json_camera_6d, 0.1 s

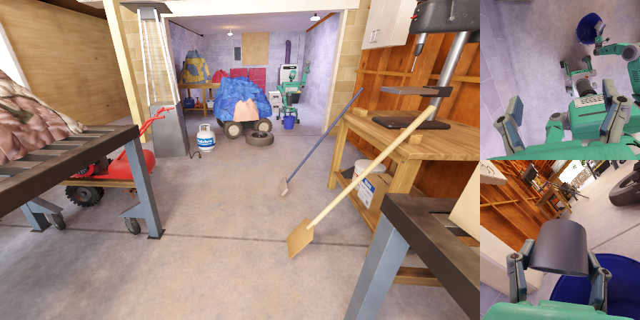R 1068 -1082 4414, 6 44 -90, -58 75 33, 80. L 1421 -1835 4257, 2 90 43, -99 7 -11, 116. Base. Camera 1344, -2 -90 -43
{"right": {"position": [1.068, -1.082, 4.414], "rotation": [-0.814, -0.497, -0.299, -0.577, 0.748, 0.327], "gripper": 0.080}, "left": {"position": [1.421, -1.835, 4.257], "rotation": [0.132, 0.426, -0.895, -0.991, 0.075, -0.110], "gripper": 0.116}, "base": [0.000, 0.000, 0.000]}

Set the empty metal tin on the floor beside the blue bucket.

{"right": {"position": [1.048, -1.094, 4.434], "rotation": [-0.894, -0.432, -0.114, -0.421, 0.727, 0.543], "gripper": 0.070}, "left": {"position": [1.421, -1.835, 4.257], "rotation": [0.132, 0.426, -0.895, -0.991, 0.075, -0.110], "gripper": 0.116}, "base": [0.000, 0.000, 0.000]}
